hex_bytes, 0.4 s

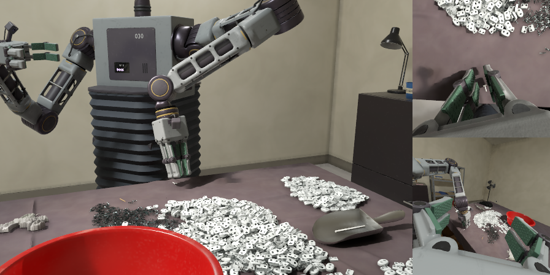R -460 26 1096, 91 7 -40, -41 12 -91, 112. L -77 337 1017, 20 95 -26, -79 0 -61, 21. Camera 383, 0 23 97, 100 0 0

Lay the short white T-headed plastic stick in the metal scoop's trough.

8008008008008008000027AA7F18E4800800800CF8
